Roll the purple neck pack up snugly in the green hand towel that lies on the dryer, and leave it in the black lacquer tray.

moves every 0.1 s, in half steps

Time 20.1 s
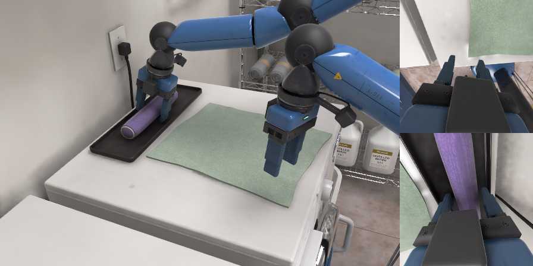C533 R462636490474596512413471541059e554563468 L535617400486599498569511571050e611588370

hold
hold
hold
hold
R502502499500500500492
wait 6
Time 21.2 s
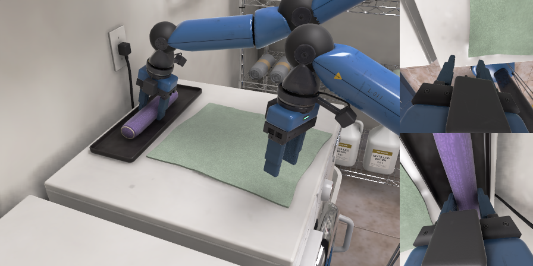C533 R461636490473596513414471541048e554563468 L535617400486599498569511571050e611588370

R514482492 L503504503499516503500
R531462481 L505510509499534503497
R547452471501502502500 L508512510498538501500
R563456463501504502500 L510512509497536503500
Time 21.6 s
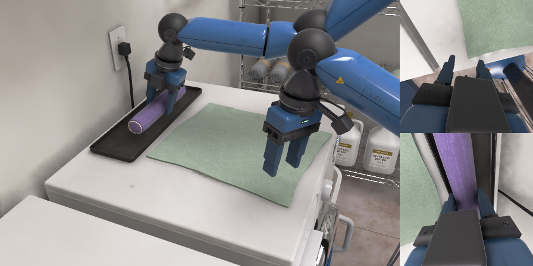C533 R470629485473596513414470542048e562574465 L536619402485599500584513553050e612589370

R574464454500504500500 L511514511497536503500
R579472450500504500500 L512516515497536503500
R581482449500506500500 L513520516497538503496
R583490449499506498500 L513522516496538501494
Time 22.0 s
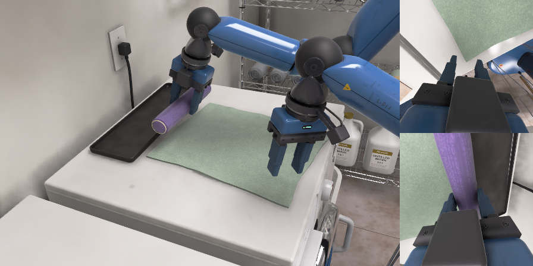C533 R487624474474595514416470545048e578588459 L538624405483598502595516527041e616591370

R582494447499504498500 L513522516498538501500
R583496449500504500500 L514522518499538503500
R583500449500506500500 L513520516497538503500
R584506446500506500500 L512518515497538503497
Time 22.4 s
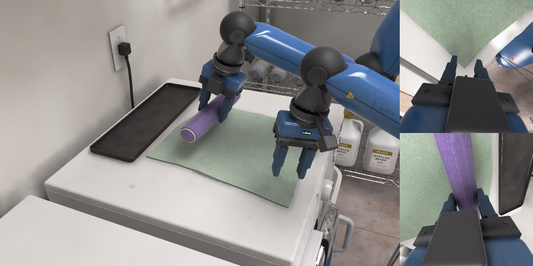C533 R506624463474596515418470548048e593596454 L541628409482598505598518497038e619593370

R582512447500504500500 L512518515497538503500
R581516449500504500500 L511516513496538501500
R574524454 L509512512498538501500
R565534458 L506510510499538503496
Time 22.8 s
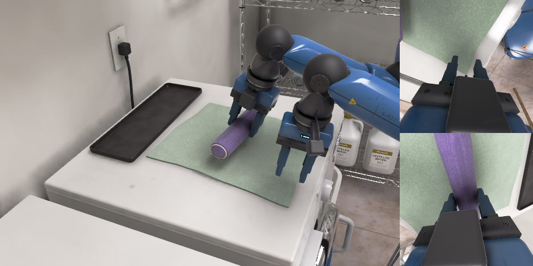C533 R523630453475595516419470550048e610601452 L543632412483598508593519468034e621594369

R544536470 L505510509497538503500
R524536484500502500516 L507508506497538503500
R510524494 L503504503498524501500
L501502502500508500500
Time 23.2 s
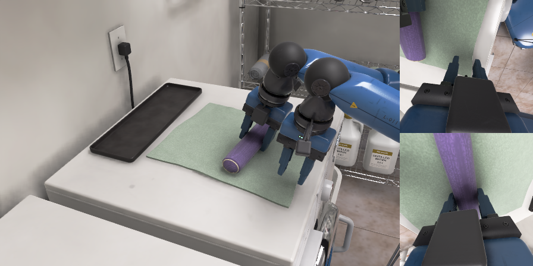C533 R528636449475595516419470551048e618603452 L544633413484598510583519448034e621594369

hold
hold
hold
hold
hold
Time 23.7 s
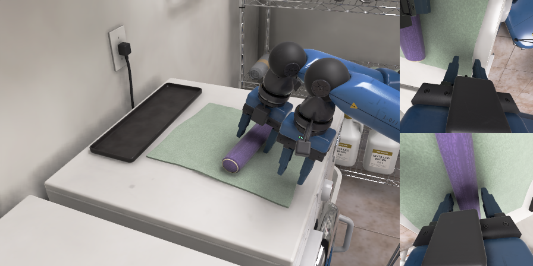C533 R528636449475595516419470551064e618603452 L544633413484598510583520448034e622594369

R508474499
R521448498
R537440503
R557448508499500498496
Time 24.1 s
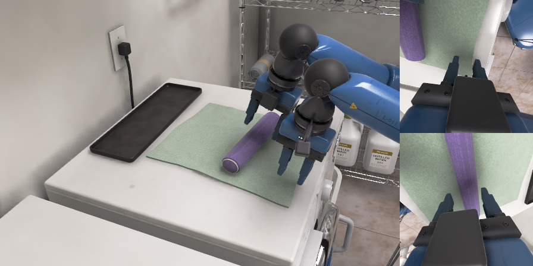C533 R534626450475595516419470551064e620603452 L544633413484598510583519448034e622594369

R572466513
R579486515500500500484
R580504514499500498500
R582518511499500496475
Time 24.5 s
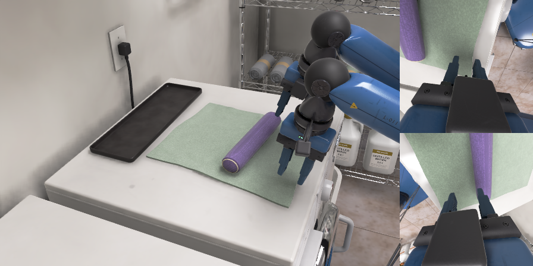C533 R552623453476596515419471551041e634603455 L544633413484598510583519448034e622594369

R577532505495500493500
R569540497495500491500
R555540492494500490500
R539536489494500490500
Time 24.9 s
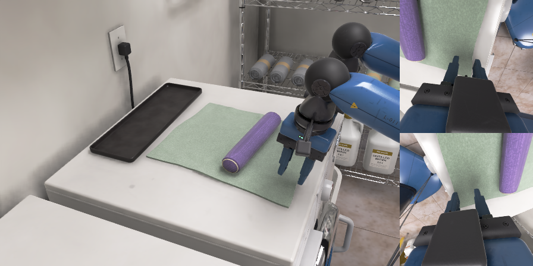C533 R565632452482598511417479552035e650600457 L544633413484598510583520448034e621594369

R521522492
hold
hold
hold
R502512499496500495500 L502512499497500497500
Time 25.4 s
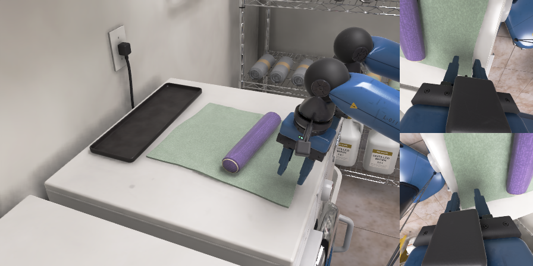C533 R567634451484598510417481552035e652600458 L544633413484598510583519448034e621594369

R504524499495500491500 L502524499495500491500
R504526499494500490500 L502526499494500490500
R504522499494500490500 L502522499494502490500
R502518499495500493500 L502516499495502493500
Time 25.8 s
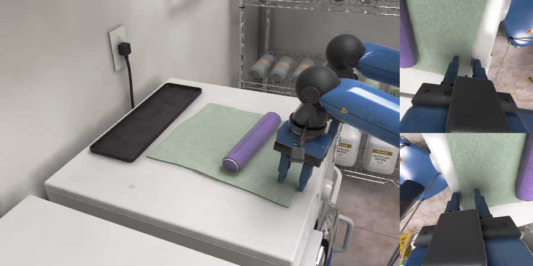C533 R568639451491599506416489553035e650600456 L544639413491599506584511447034e619592371

R502512499 L500512500499500496500
R502506499499500498500
hold
hold
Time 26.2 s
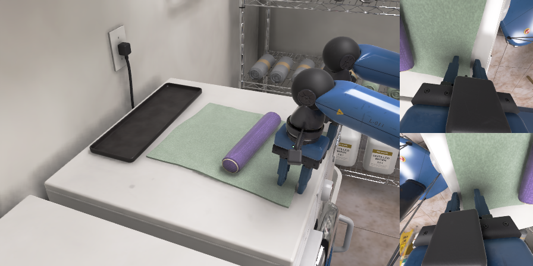C533 R568640451492600505416491553035e649601456 L544640413492600505584509447034e618592371

R502504499500500500491 L500504500500500500492
hold
hold
hold
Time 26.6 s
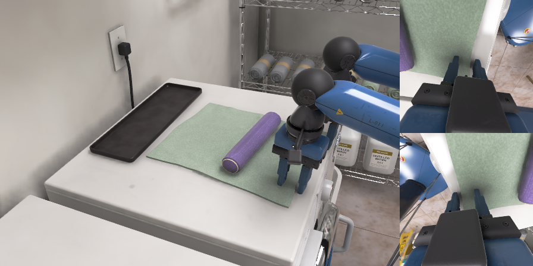C533 R568640451492600505416491553035e650601456 L544640413492600505584509447034e618592371

hold
L502504499500500500497
hold
hold
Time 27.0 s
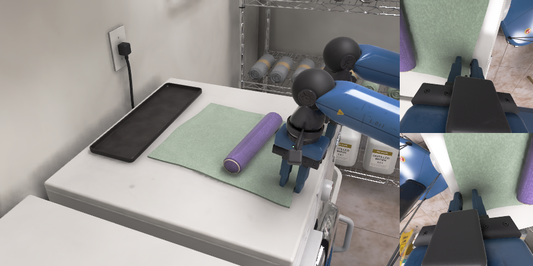C533 R568640451492600505416491553026e650601456 L544640413492600505584510447024e618592371

hold
hold
hold
L502504499499500498503
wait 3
L502504499500500500497
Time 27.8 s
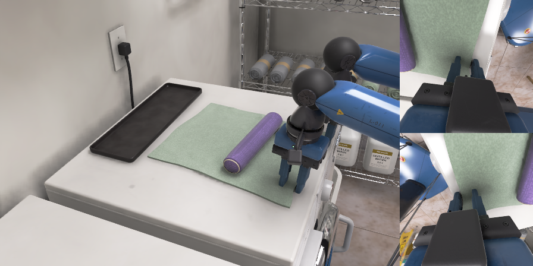C533 R568640451492600505416491553026e650601456 L544640413492600505584510447027e618592371

hold
L502504499499500498500
hold
hold
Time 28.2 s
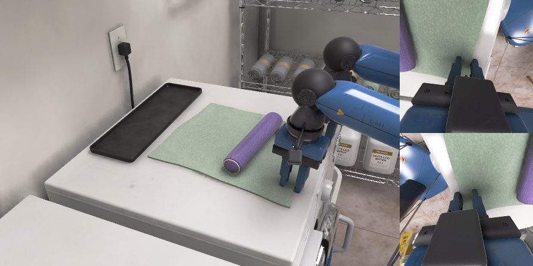C533 R568640451492600505416491553026e650601456 L544640413492600505584510447024e618592371

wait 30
R500504500499500498490 L500504500500500500492
R496504501 L496504501
R493504505500500500490 L495504504499500498490
R493504505500500500491 L491504505
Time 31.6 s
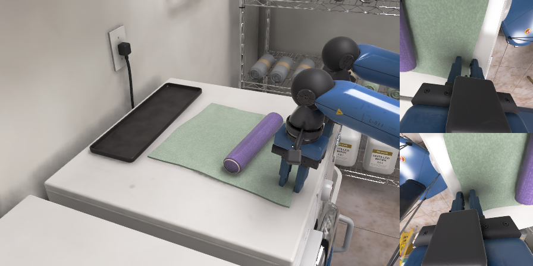C533 R567640451492600505416491553017e649601455 L544640413492600505584509447024e617592371

R491504505500500500492 L491504505
R490504508500500500492 L491504505500500500493
R490504508 L491504505500500500493
R493506505499500498495 L493506503
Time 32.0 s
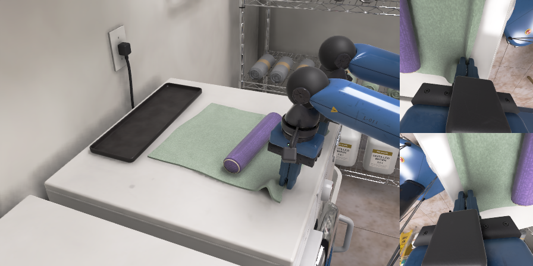C533 R566640452492600504416491553008e648601455 L542640414492600505584509447007e616590372

L494506502500500500495
hold
R499506503
hold
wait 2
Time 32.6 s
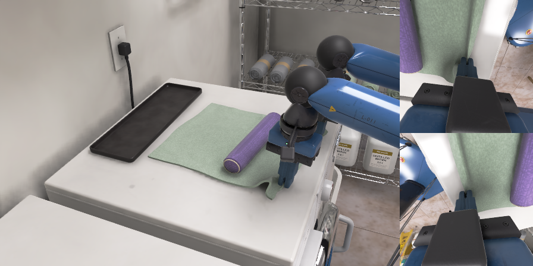C533 R565640452492600504415491553004e647601455 L541640415492600506584510447003e615590373

R492482507503502503500 L491482504501500504500
R482460514507502508500 L478456511503500507500
R473450519508500510500 L467444519505500509500
R466448524507500508500 L458444525505500509500
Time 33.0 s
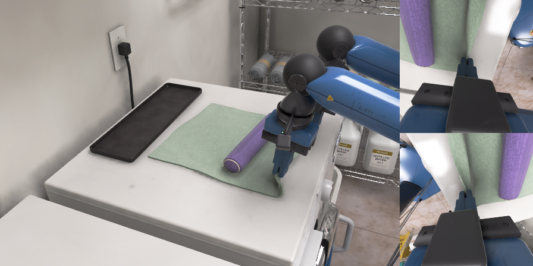C533 R561633455487599507416485553004e644602454 L537632417488599508584515447003e613589374

R461454528505500509500 L449450530505500509500
R456462530505500509500 L445462534505500509500
R451472534505500507500 L441474536
R447480535504500505500 L439484536
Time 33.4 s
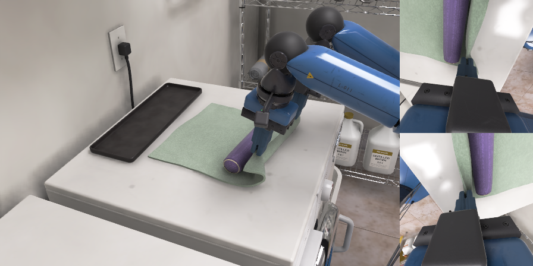C533 R552624461482598510417479552004e634603453 L526624425483598512583520448003e604581379

R445492536503500501500 L437494537502500506500
R447502535 L437502537503498507500
R447510535499502498500 L439510536504498511500
R450518532 L441514536507500512500
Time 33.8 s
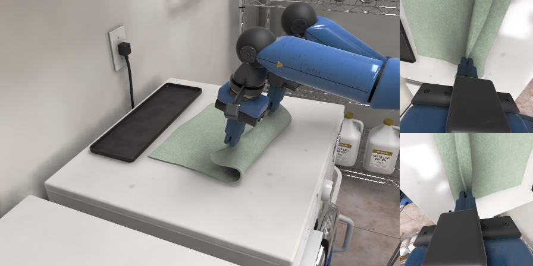C533 R539624469482598511417479552004e621603455 L512624433479597513582525448003e594568386

R459520527 L448518531508500514500
R467518521503500501510 L456516525508500514510
R478510515502500499509 L472508515506500510500
R488502509500500500524 L483498506505500507525
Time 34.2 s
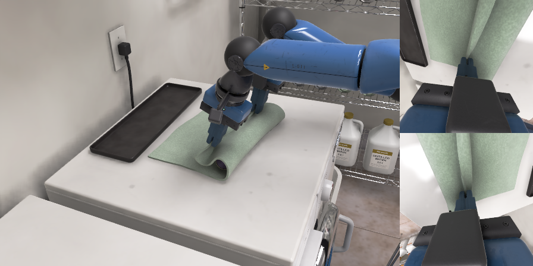C533 R531628474483598511417480552004e614602456 L503628439472594518580533450003e588558389

R490492508 L485490506503498507500
R488484507 L484482508504498509500
R492472497503500501500 L490472502505500507500
R501466480501504504500 L498466490
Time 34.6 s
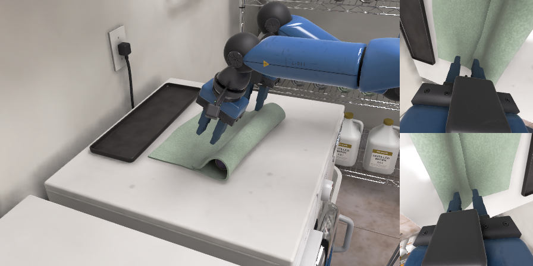C533 R529624475482598511417479552028e611602456 L500624440467592521578539451028e588559388

R511470457499520509500 L508464471501500502500
R519480437496538512503 L515468456501500504500
R521492426494548511500 L521478443
R520500424491550510504 L521486438503500501500
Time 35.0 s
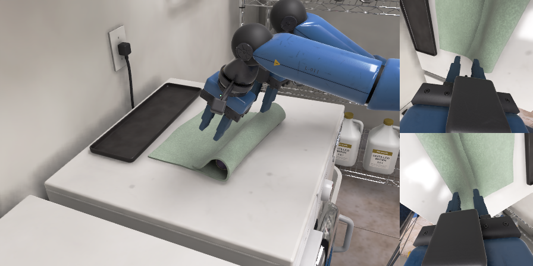C533 R533619462478597514435475572031e615602454 L503617431465591522577541451028e594570382

R518506431488550509500 L519494443504500505500
R517510440488548507503 L515498449505500507500
R512508453488548507500 L511500462505500509500
R508506465488546507500 L509500473507500512500
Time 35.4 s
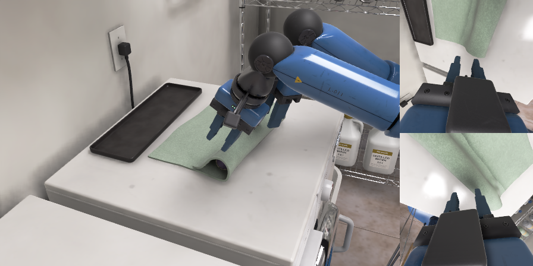C533 R536621449477596515468478592038e619603452 L507616420461588525575547453028e601581374

R505504481493528505500 L506500487
hold
hold
L500502500
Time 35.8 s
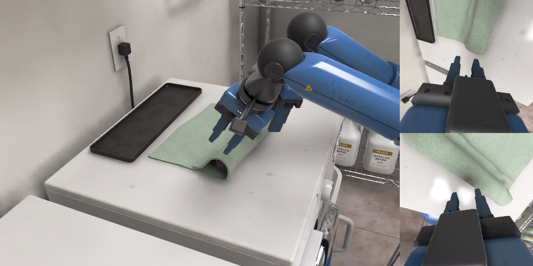C533 R537621446477596515480480596038e619603452 L507616418458586527573550454028e604583372

hold
hold
hold
L499500498
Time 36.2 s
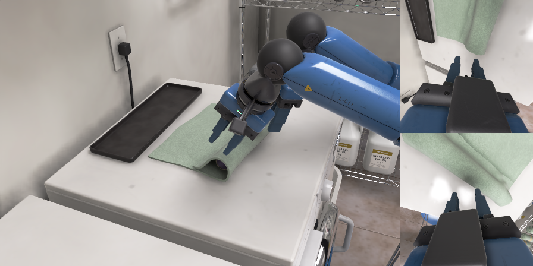C533 R537621446477596515480481596038e619603452 L507616418458587527573550454028e604583372

hold
L500500500
hold
hold
R488504509497500497500
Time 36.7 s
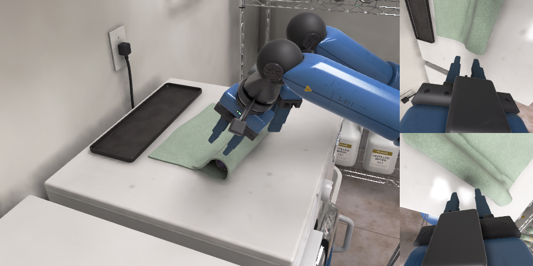C533 R537621446477596515480481596038e619603452 L507616418458587527573550454028e604583372

R477510518495502493500
R471516520495502491500
R473522519494500490500
R484526513492500490500
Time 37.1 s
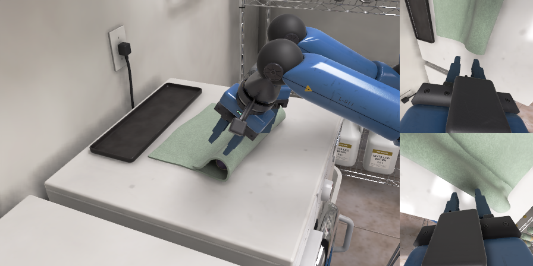C533 R531625450484598510479486597038e612602452 L507616418458587527573550454028e604583372

R490522508493500492500
R481508512496500495500
R469498520
R462498523
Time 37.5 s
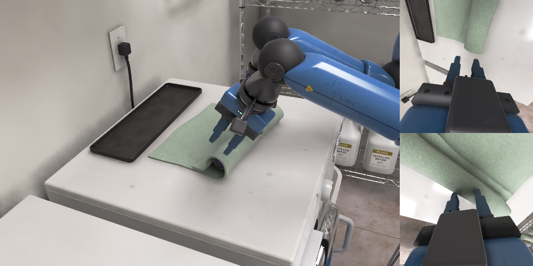C533 R527627453488599507479490597038e607601453 L508616418457586527573550454028e604583372

R461498526
R461500526
R461500526
R461502526
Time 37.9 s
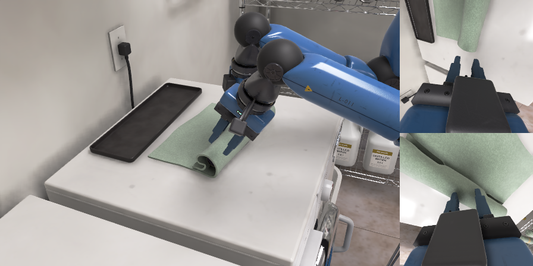C533 R518626459488599507479491597038e599598454 L507616418458587527573550454028e604583372

R461506526
R459510527
R459514527
R459522527
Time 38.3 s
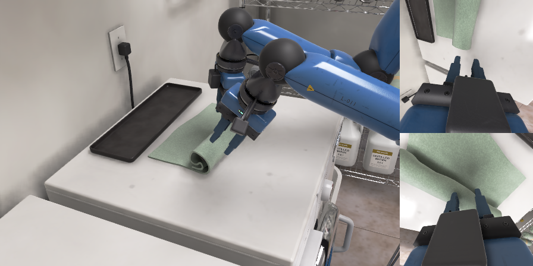C533 R510625464488599506479492597038e591595456 L508615418457586527573550454028e604583372

R461526526
R471512520
R485494510
R505476496
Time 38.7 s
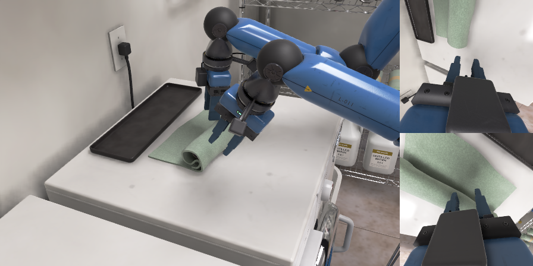C533 R503626468489599506479492597038e586593458 L507616418458587527573550454028e604583372

R524464484503500503500
R538468477504500505500
R545482472504500505500
R543496473504500505500
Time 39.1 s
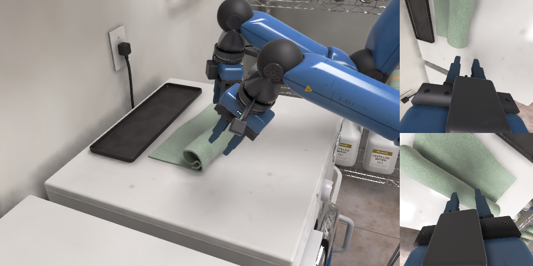C533 R511620464485599509479488597038e591596455 L507616418458587527573550454028e604583372

R539504474504500505500
R531506480
R522506485
R514504492
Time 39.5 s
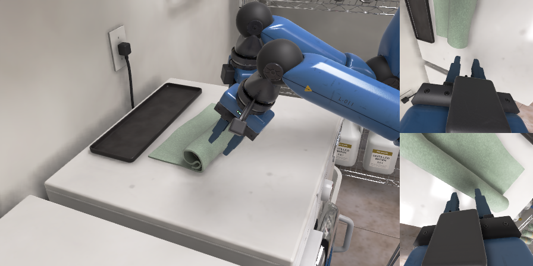C533 R518621459483598511480486597038e599599453 L507616418458587527573550454028e604583372

hold
hold
hold
R506516493495500493508
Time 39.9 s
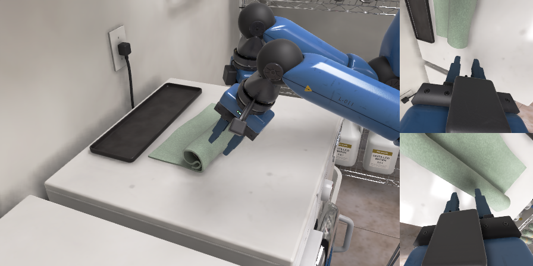C533 R518621459484598510479487597038e600599453 L507616418458587527573550454028e604583372

R514534486493500488516
R511536489493500488500
R503530497492500490500
R485518510
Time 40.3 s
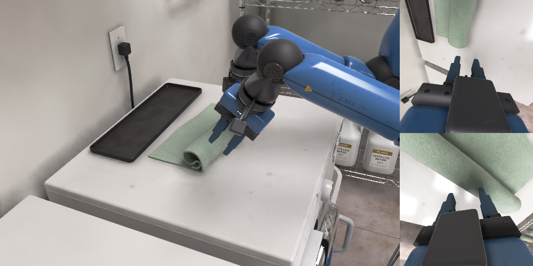C533 R519628457492600505479493598054e599599454 L507616418458586527573550454028e604583372

R471508520
R463504525
R459500527499500498500
R459496527
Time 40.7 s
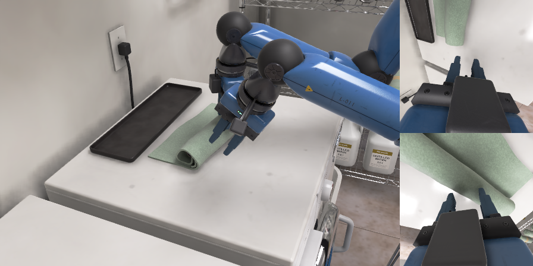C533 R511627463493600505479493598054e592596455 L507616418458587527573550454028e604583372

R459494527
R459494527
R457496527
R457496527
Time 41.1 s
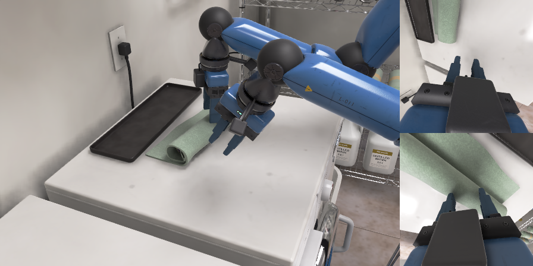C533 R502626468493600505479494598054e584592458 L507616418458587527573550454028e604583372

R459498527
R460500528
R460500528
R459504527
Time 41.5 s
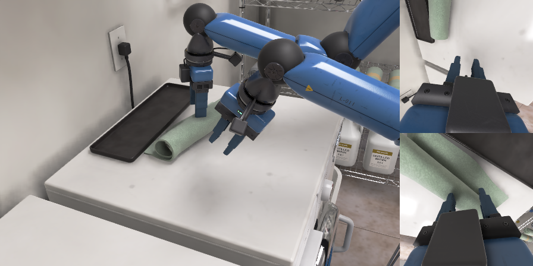C533 R494626474493600504479494598054e575586461 L507616418457586527573550454028e604583372

R459508527
R459514527
R458524525
R458532525
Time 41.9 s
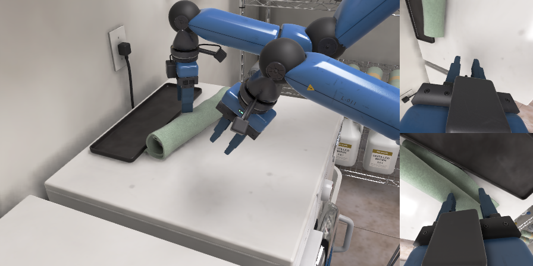C533 R485625480493600504478495598053e567579464 L508615418457586527573550454028e604583372

R461538521
R471526513
R482510505503500501503
R499492492505496502500
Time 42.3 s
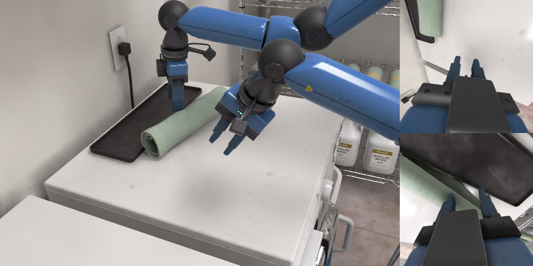C533 R480626483493600503478495597054e562573466 L507616418458587527573550454028e604583372

R517476483508490503512
R531470475511476506500
R538474470516460507520
R542482469518454508500
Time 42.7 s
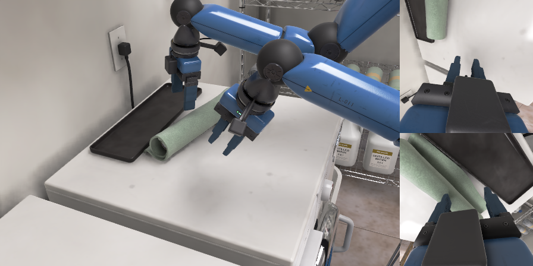C533 R486620478487599510457485589076e569581462 L507616418458587527573550454028e604583372

R540490470518454508508
R536496471517454506500
R532500473517452506500
R528500478517452506500
